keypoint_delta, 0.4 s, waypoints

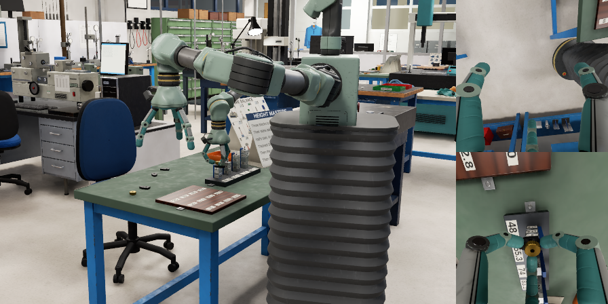R -35 514 2095, 0 100 0, -37 0 93, 29, tips 0 -23 133, 20 11 132, -19 11 132. L -154 278 1395, 0 100 0, 22 0 97, 142, tips 0 82 147, 71 -41 147, -71 -41 147. Base. Camera 582, 0 22 98, 100 -1 0

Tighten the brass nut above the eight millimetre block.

R500499500523501539477501462t500505500i496498501m503498501 L500500500500500499500500499 B500500500
